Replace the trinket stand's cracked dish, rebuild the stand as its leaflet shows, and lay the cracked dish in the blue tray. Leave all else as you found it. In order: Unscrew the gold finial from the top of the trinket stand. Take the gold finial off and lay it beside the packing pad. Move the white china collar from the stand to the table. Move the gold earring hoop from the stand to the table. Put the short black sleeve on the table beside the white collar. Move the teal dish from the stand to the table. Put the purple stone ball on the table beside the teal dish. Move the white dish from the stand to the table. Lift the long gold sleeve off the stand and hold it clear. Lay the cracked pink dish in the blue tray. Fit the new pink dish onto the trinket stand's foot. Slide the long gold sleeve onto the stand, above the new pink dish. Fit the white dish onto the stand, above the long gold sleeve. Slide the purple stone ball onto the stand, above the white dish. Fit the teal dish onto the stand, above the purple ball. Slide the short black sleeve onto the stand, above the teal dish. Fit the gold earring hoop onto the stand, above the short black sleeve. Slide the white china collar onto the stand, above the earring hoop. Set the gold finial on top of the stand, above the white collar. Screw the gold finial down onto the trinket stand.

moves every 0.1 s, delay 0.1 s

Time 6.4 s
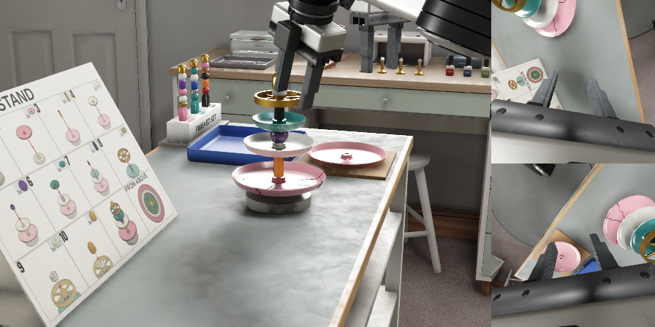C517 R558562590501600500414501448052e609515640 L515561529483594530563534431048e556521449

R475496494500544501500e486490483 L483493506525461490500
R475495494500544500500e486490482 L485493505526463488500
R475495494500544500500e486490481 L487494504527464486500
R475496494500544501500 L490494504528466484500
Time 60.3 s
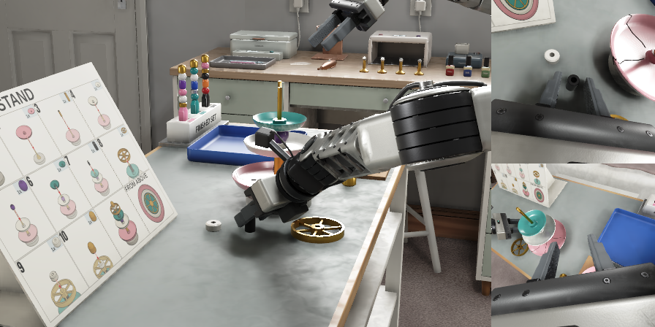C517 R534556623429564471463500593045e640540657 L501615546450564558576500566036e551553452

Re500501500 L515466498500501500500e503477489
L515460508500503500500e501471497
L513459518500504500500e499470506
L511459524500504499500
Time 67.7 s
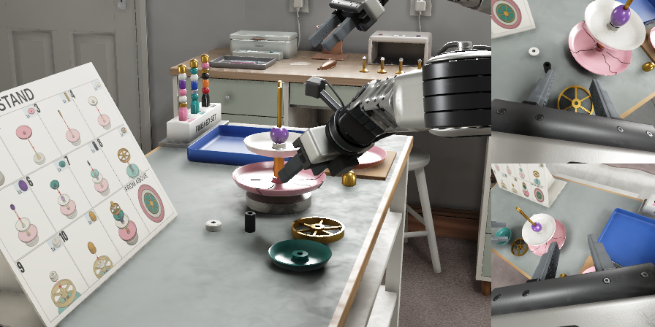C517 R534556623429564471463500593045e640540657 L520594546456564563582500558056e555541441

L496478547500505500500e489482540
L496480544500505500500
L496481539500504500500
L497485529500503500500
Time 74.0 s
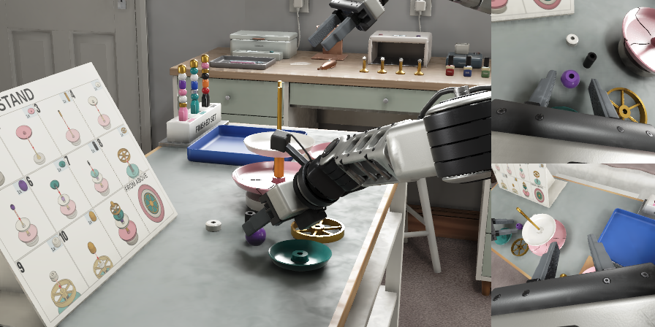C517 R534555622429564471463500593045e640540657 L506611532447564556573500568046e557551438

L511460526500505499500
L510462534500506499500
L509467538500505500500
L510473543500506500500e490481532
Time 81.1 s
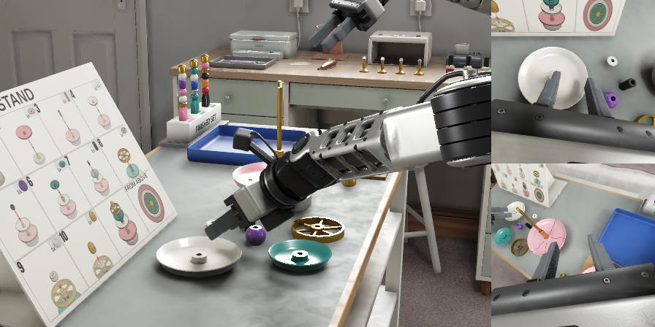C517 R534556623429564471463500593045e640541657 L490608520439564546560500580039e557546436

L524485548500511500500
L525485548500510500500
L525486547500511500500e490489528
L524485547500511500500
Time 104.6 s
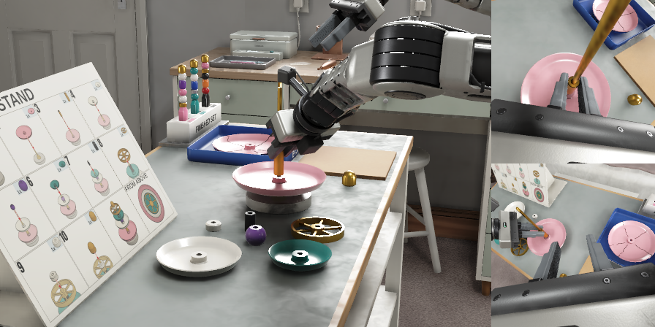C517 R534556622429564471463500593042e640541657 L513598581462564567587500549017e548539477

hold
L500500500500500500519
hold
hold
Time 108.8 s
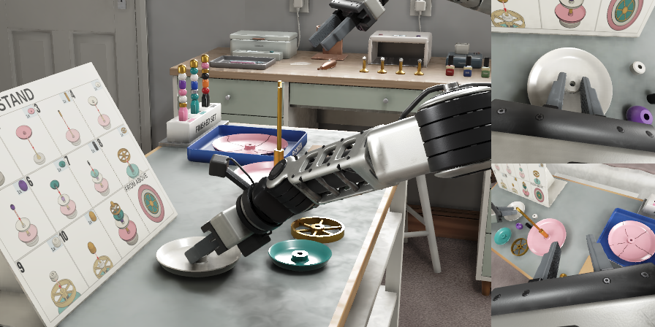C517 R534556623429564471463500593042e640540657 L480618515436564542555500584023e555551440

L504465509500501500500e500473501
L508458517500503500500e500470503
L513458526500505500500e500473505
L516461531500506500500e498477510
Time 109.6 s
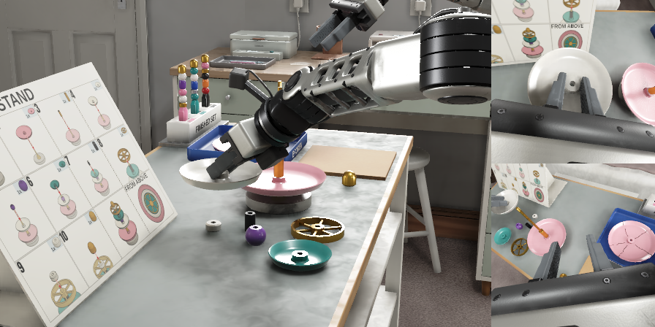C517 R534556623429564471463500593042e640540657 L489588533441564548563500577023e555532445

L517464534501506500500
L517464535500506500500
L517465535500506500500
L517466535500506500500e501482522
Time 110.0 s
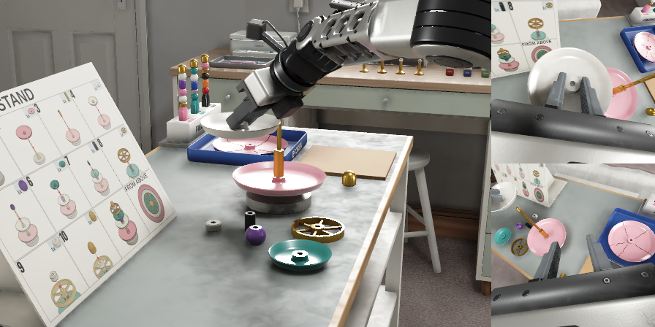C517 R534556622429564471463500593042e640540657 L497573548445564554570500571023e554523453

L518467536500507501500e502483523
L519470538500509501500e501487524
L521478541501511500500
L521485542501512500500
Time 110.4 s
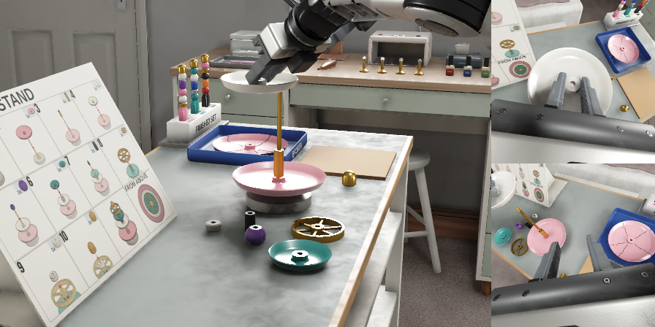C517 R534556623429564471463500593042e640540657 L505559564451564559577501563023e555517463

L518495536500511500500
L514503527500508500500
L508510515501504500500
L502512505
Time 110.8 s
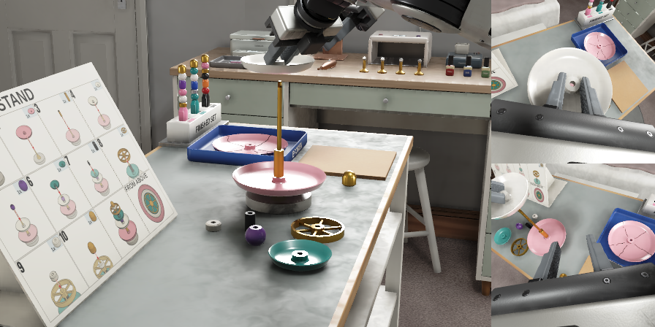C517 R534556623429564471463500593042e640540657 L513556579461565566586500551023e553518473

L500509500500501500500
hold
hold
hold
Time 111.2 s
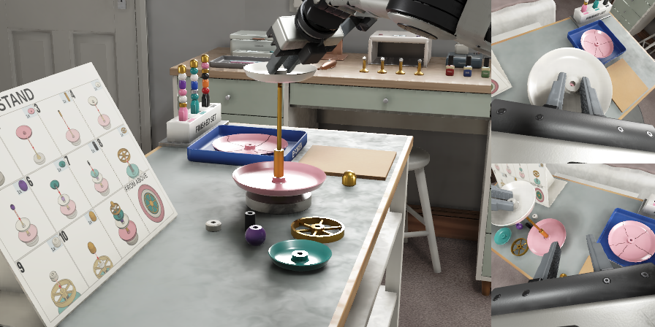C517 R534556622429564471463500593042e640540657 L513560580463564567587500549023e553519474

L500502500
L500504500
L500506500
L500506500
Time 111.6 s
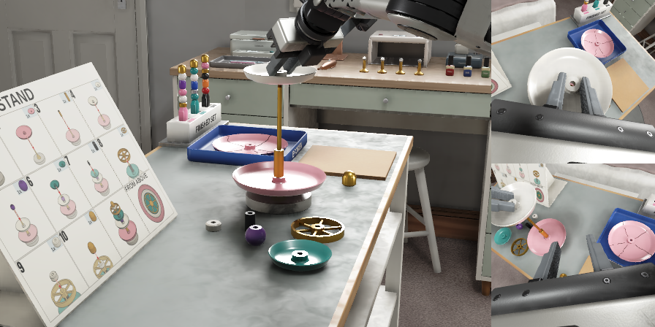C517 R534556623429564471463500593042e640540657 L513561580462564567587500549023e552520474

L500505500
L500504500
hold
hold
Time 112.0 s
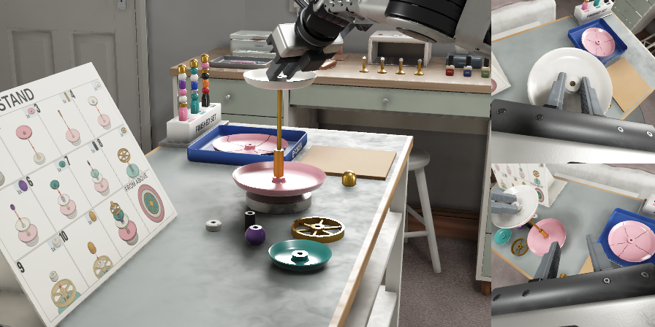C517 R534556623429564471463500593042e640540657 L513563580462564567587500549023e552521474

hold
L500512500
L500527500
L500542500e496512504
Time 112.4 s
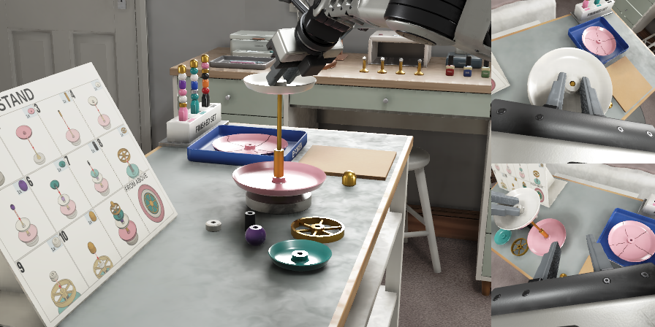C517 R534556623429564471463500593042e640540657 L513564580462564567587500549023e552521474

L500549500e495517506
L500548500
L500540500
L500527500
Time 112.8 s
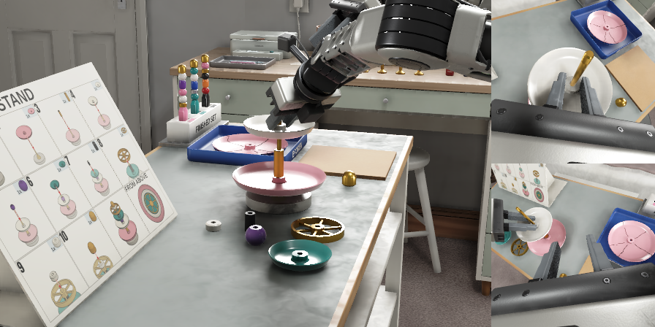C517 R534556623429564471463500593042e640541657 L513586581463564567587500549023e550529476

L500516500
L500507500
hold
hold
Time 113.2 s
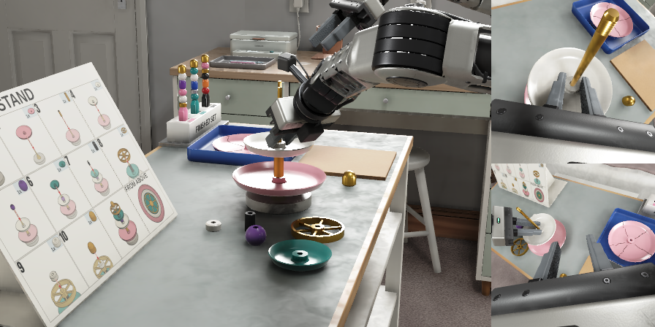C517 R534556622429564471463500593042e640541657 L513592581462564567587500549023e548534477

L500501500500500500519
hold
hold
hold
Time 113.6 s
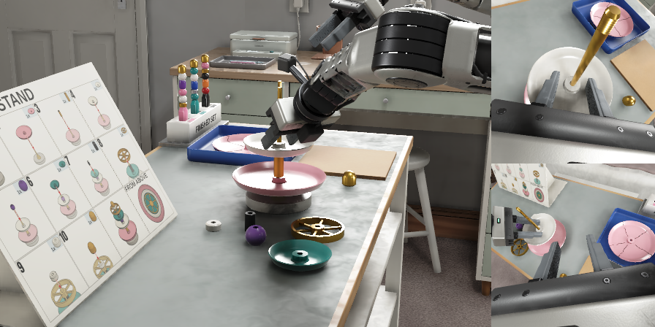C517 R534556623429564471463500593042e640541657 L513593581462564567587500549042e548535477

L503494496
L507486488
L507480476500497500514e504482475
L503479463500494500500
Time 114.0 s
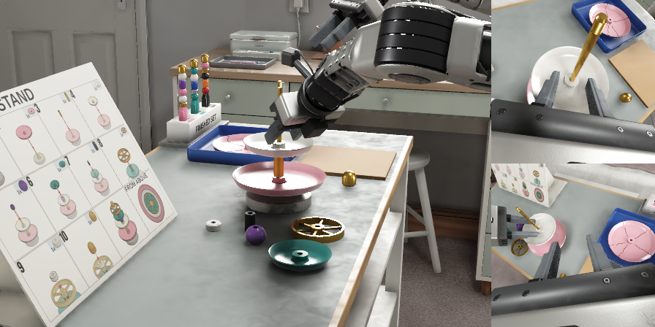C517 R534556623429564471463500593042e640541657 L515590578462564567587500549042e549533474

L499490454500492500500
L495507450500492500500
L493521450499493499500e506514461
L492527451499494499500e508515464
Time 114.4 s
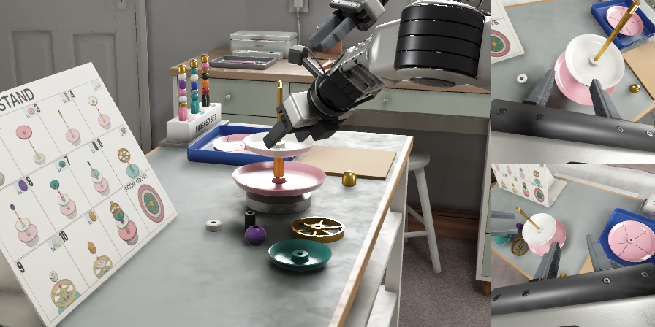C517 R534556622429564471463500593042e640540657 L514587557455564562581500559056e551531457

L492528452500494500500e510517465
L493528452500494500500e513519463
L493528455500495500500e514519467
L492530461500495500500e512519475
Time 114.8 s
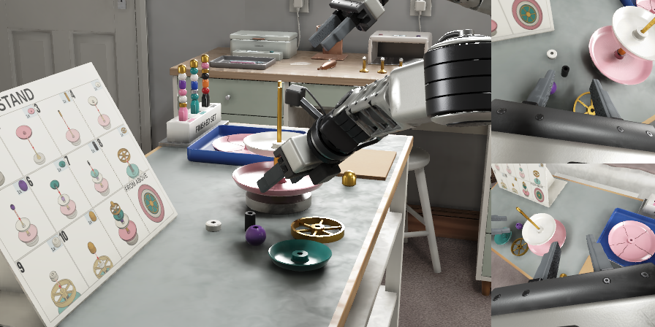C517 R534556622429564471463500593042e640540657 L511599536450564558575500566056e556538441

L493527474500496500500
L494522489
L496515498
L498506501
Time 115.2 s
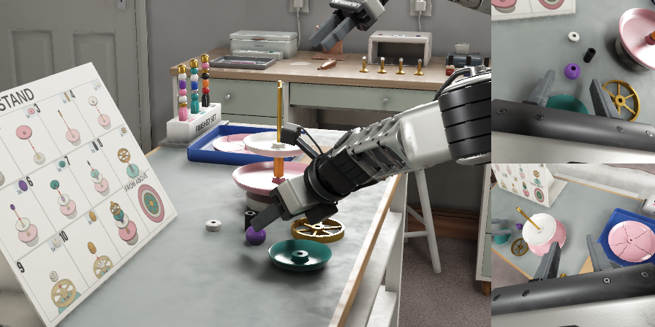C517 R534556622429564471463500593042e640540657 L508610527447564556572500569056e559546434

hold
hold
hold
L495506506
L490512511
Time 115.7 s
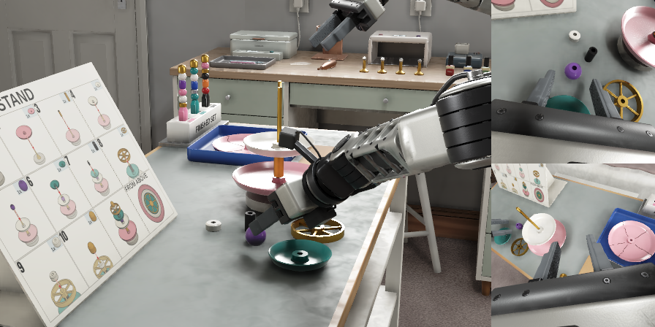C517 R534556623429564471463500593042e640540657 L508611527447564556572500569056e559547434

L488516513
L489514512
L492510509
L495506505
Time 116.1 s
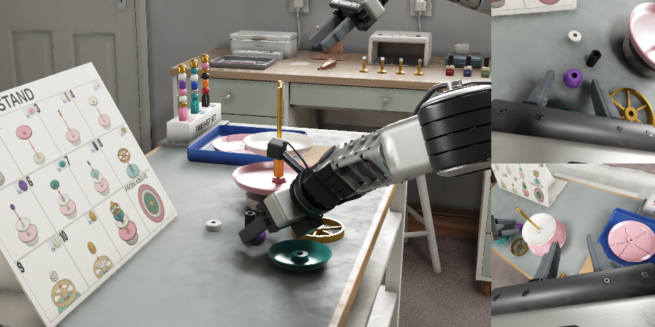C517 R534556623429564471463500593042e640540657 L503616532447564556572500569056e555551440

L498503502
hold
L500500500
L500500500500500500466
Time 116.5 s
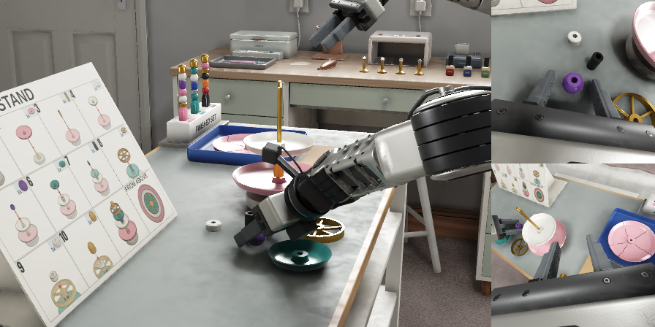C517 R534556622429564471463500593042e640540657 L502618534447564556572500569056e555552442

hold
hold
hold
L500498500
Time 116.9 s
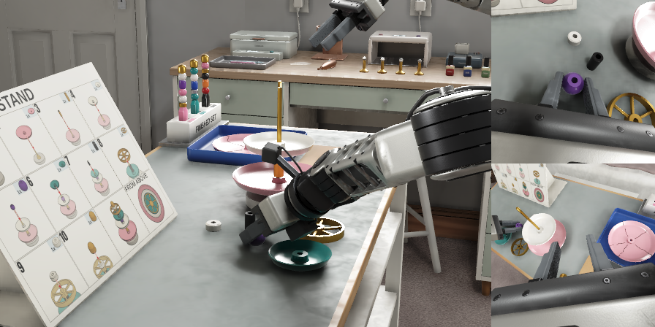C517 R534556623429564471463500593042e640540657 L502618534447564556572500569032e555552442

L500488500
L500475501e499479499
L502463508500501500500e498468505
L505456518500502500500
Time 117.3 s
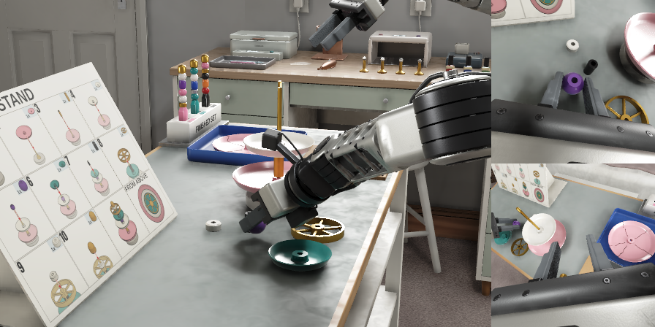C517 R534556622429564471463500593042e640540657 L502611534447564556572500569032e555548442

L506455526499503500500
L507457531500504500500
L508458534500504500500e497469524
L508459534500504500500e499469526
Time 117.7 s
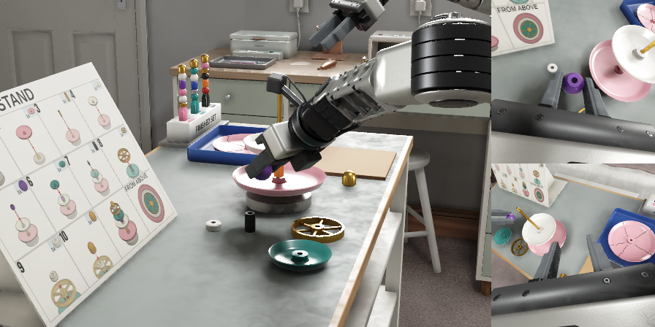C517 R534556623429564471463500593042e640541657 L505592546450564558576500565032e553534448

L508459534500504500500e501471525
L508459534500504500500e502475525
L508458534501504500500e503478525
L508460534501504500500
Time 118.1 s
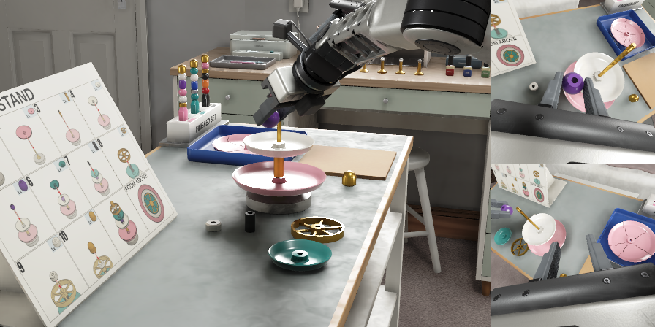C517 R534556622429564471463500593042e640540657 L508574561453564561580500561032e553522459

L508460534500505500500
L509462534500506500500
L508474530501507500500
L506490524501507500500
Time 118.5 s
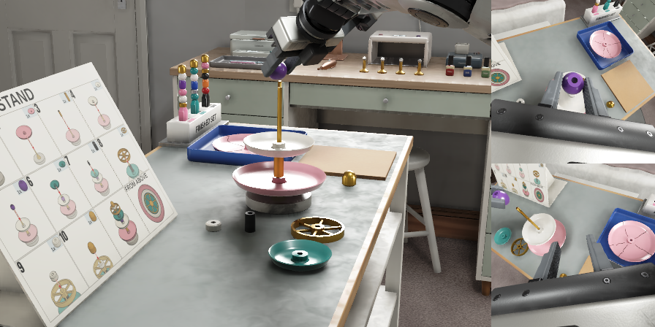C517 R534556623429564471463500593042e640541657 L512557575459564565584500554032e555515470

L503504514500505500500
L501511505
L500509500
hold
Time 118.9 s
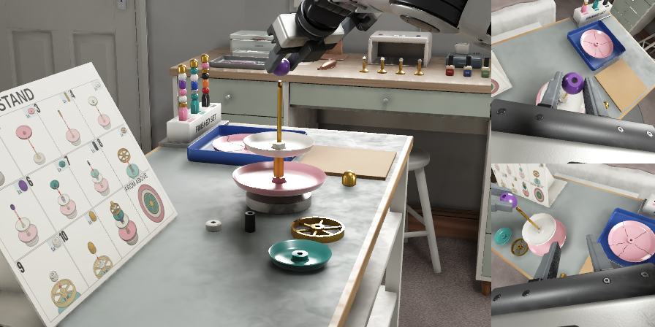C517 R534556623429564471463500593042e640541657 L513559580463564567587500549032e553518474

L500500500
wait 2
L500502500
L500505501
L500507501
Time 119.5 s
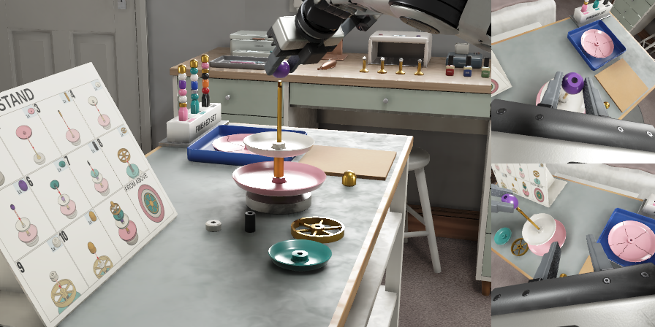C517 R534556622429564471463500593042e640541657 L513560580462564567587500549032e553518474

L500506500
L500505499
L500505499
L499503500
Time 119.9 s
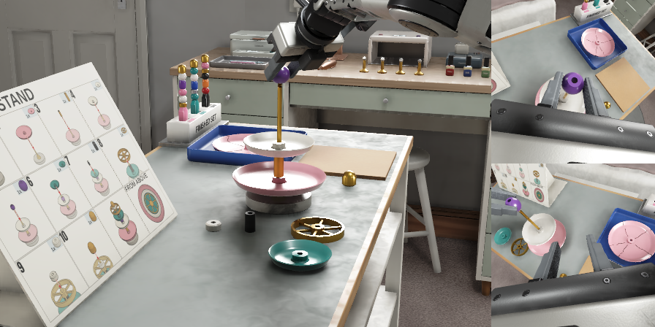C517 R534556622429564471463500593042e640541657 L513562581462564567587500549032e553519475

hold
hold
hold
L501511500
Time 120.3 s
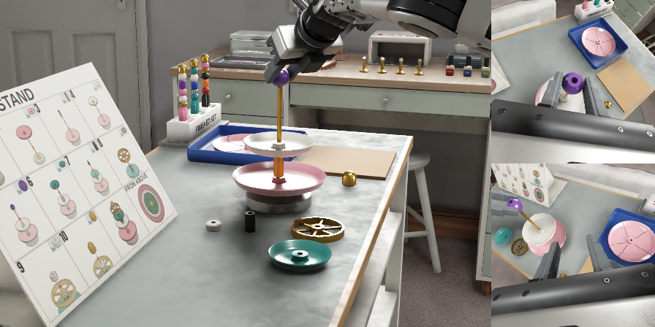C517 R534556623429564471463500593042e640541657 L513563581462564567587500549032e553519475

L500523500e498504503
L500537500
L500544500
L500544500
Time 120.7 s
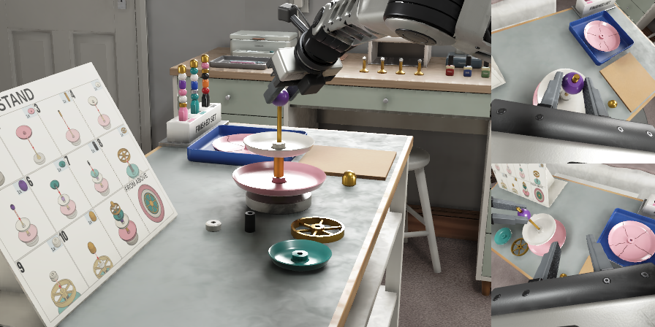C517 R534556622429564471463500593042e640540657 L513575580462564567587500549032e552521476

L500535500
L500523500
L500513500
L500505500
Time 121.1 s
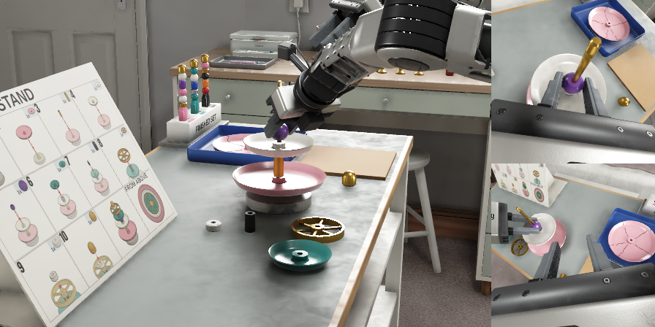C517 R534556623429564471463500593042e640540657 L513588581463564567587500549032e549530477

hold
L500500500
hold
L500500500500500500520
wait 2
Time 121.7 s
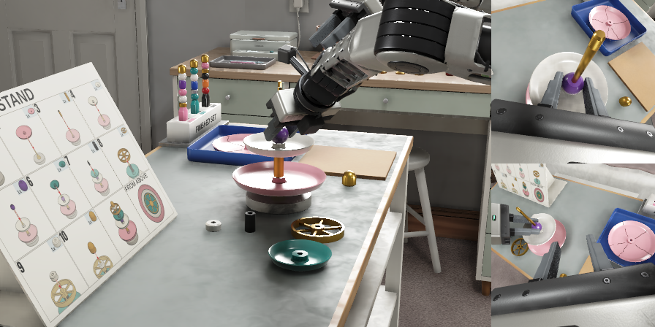C517 R534556623429564471463500593042e640540657 L513589581462564567587500549037e549531477

hold
L500499499
L503492493
L507486485500499500494e503486485
L510487472500498500500
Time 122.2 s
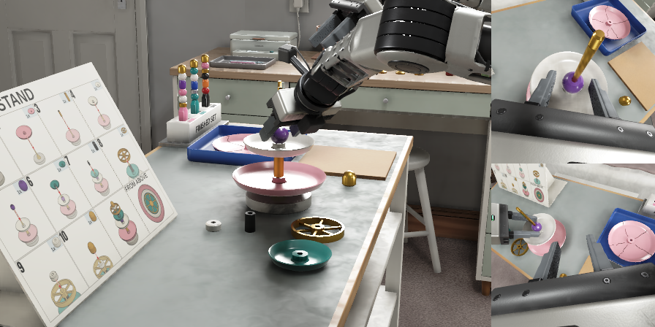C517 R534556623429564471463500593042e640540657 L514588579462564567587500549052e549530476

L511494461500497500500
L509504455500497500500
L508513453500496500500e506509458
L507518452500495500500e508513458
